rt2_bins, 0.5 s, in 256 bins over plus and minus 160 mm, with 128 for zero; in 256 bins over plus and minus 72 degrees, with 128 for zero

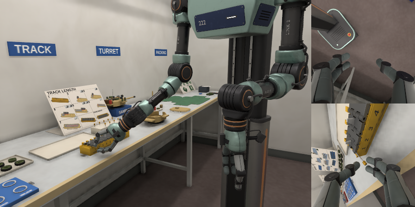R 494 -367 49, 62 -48 -62, -50 37 -78, 13, tips 0 -16 145, 12 15 147, -12 13 146. L 334 235 102, -4 0 -100, 65 76 -2, 62, tips 0 40 146, 12 -39 147, -12 -39 147. Base. Camera 861 568 441, -59 -78 -20, -80 61 -3

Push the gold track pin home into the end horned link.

0 126 142 129 116 139 140 226 128 128 128 128 128 128 128 128 128 128 128 128 128 128 128 131 128 128 128 128 128 128 128 128 128 128 128 128
